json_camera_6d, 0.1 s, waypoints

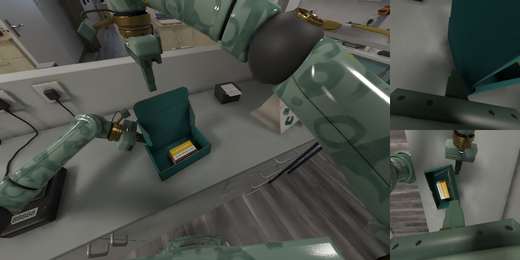R -121 -122 362, 1 66 75, -56 -62 55, 0. L -174 44 537, 77 27 57, 22 74 -64, 0. Base. Head -5 49. Camera 483, 0 -66 -75
{"right": {"position": [-0.121, -0.122, 0.362], "rotation": [-0.830, 0.421, -0.366, -0.558, -0.619, 0.553], "gripper": 0.000}, "left": {"position": [-0.174, 0.044, 0.537], "rotation": [0.598, -0.619, -0.509, 0.217, 0.737, -0.641], "gripper": 0.000}, "base": [0.000, 0.000, 0.000], "head": [-0.083, 0.849]}

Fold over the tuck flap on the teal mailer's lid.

{"right": {"position": [-0.121, -0.111, 0.376], "rotation": [-0.830, 0.421, -0.366, -0.558, -0.618, 0.553], "gripper": 0.000}, "left": {"position": [-0.174, 0.044, 0.537], "rotation": [0.598, -0.619, -0.509, 0.217, 0.736, -0.641], "gripper": 0.000}, "base": [0.000, 0.000, 0.000], "head": [-0.081, 0.849]}
